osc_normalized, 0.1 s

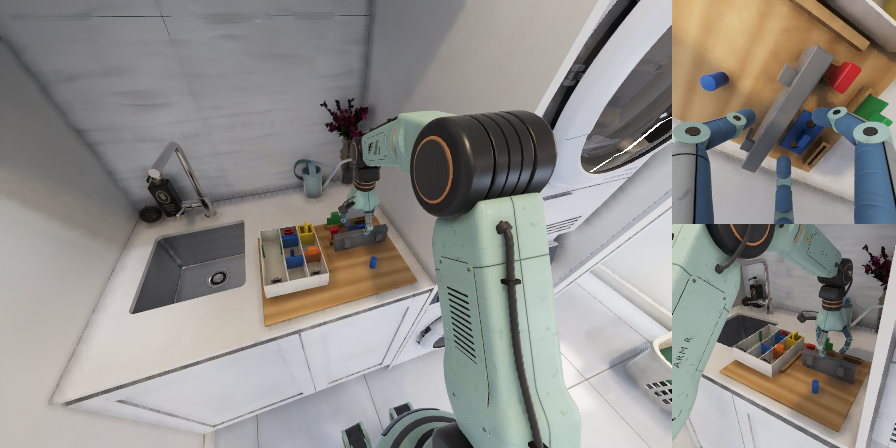R 531 -56 102, 0 1 -100, 100 -3 0, 68, tips 0 -42 146, 37 21 147, -36 21 147. Base. Head -18 43. Camera 51 184 609, 69 -22 -69, -31 -95 0

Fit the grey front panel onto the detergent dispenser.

[-0.001, -0.007, -0.012, 0.000, 0.000, 0.000, 0.13, 0.000, 0.042, -0.001, -0.031, -0.012, 0.000, 0.033, -0.013, 0.000, 0.000, 0.000, 0.000, 0.000, 0.000]
